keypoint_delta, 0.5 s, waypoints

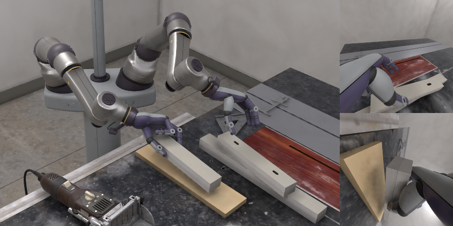R 38 983 1288, 59 49 -64, 74 -1 68, 43, tips 18 21 137, 25 81 138, 5 81 138, -11 28 71. L 270 908 1319, 35 77 -54, -83 -2 -56, 79, tips 16 -3 137, 27 -99 138, 6 -99 138, -16 -100 134. Camera 1934, 2 55 84, 100 -4 0

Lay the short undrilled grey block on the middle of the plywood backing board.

R506501502516496510493496492t499538487i498478494m500481493r500500500 L499500499499501499506499505t500501500i500500500m500500500r500500500
